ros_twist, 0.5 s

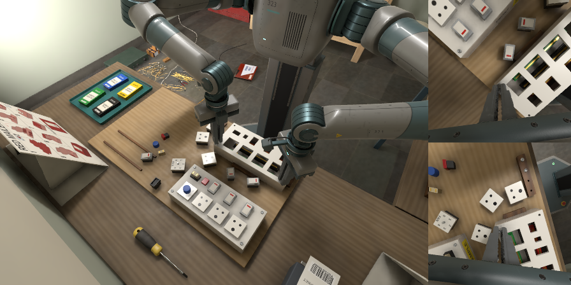R 543 6 89, 0 -1 -100, -87 49 0, 7. L 544 264 77, 0 0 -100, -61 -79 0, 8. Base. Camera 950 320 727, -48 -39 -79, -60 80 -3

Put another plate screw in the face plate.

right_twist: {linear: {x: 0.000, y: 0.000, z: -0.009}, angular: {x: 0.01, y: -0.02, z: 0.00}}
right_gripper: {position: 0.000}
left_twist: {linear: {x: 0.000, y: 0.000, z: 0.000}, angular: {x: 0.00, y: 0.00, z: 0.00}}
left_gripper: {position: 0.000}
cmd_vel: {linear: {x: 0.000, y: 0.000}, angular: {z: 0.000}}
